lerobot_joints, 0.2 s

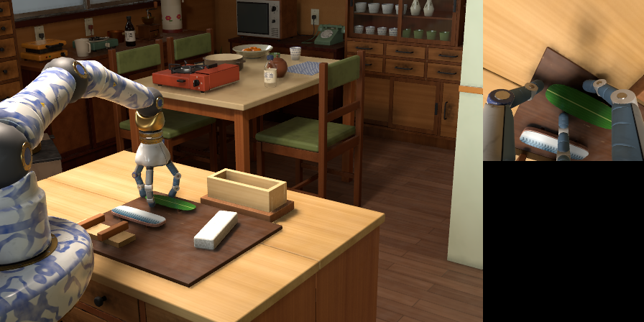R joints -29 76 -33 48 35 64 96, 661 184 26, 0 0 -100, -6 -100 0, 70, tips 0 -43 147, 37 21 147, -37 21 147. Torso joints 549. Base. Camera -630 -933 696, 79 52 -33, 54 -84 -3
{"j1.pos": -29.5, "j2.pos": 75.8, "j3.pos": -32.5, "j4.pos": 48.1, "j5.pos": 35.5, "j6.pos": 63.8, "j7.pos": 96.4, "grip.pos": 49, "thumb_x.pos": 0.0, "thumb_y.pos": -43.1, "thumb_z.pos": 146.7, "index_x.pos": 37.0, "index_y.pos": 21.3, "index_z.pos": 146.6, "middle_x.pos": -36.8, "middle_y.pos": 21.5, "middle_z.pos": 146.5, "t1.pos": 548.5, "forward.pos": 0.0, "left.pos": 0.0, "turn_left.pos": 0.0}

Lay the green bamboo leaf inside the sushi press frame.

{"j1.pos": -29.4, "j2.pos": 76.2, "j3.pos": -32.4, "j4.pos": 47.9, "j5.pos": 35.5, "j6.pos": 63.6, "j7.pos": 96.4, "grip.pos": 49, "thumb_x.pos": 0.0, "thumb_y.pos": -43.3, "thumb_z.pos": 147.1, "index_x.pos": 36.9, "index_y.pos": 21.0, "index_z.pos": 146.5, "middle_x.pos": -37.1, "middle_y.pos": 21.7, "middle_z.pos": 146.6, "t1.pos": 548.5, "forward.pos": -0.1, "left.pos": -0.1, "turn_left.pos": 0.0}
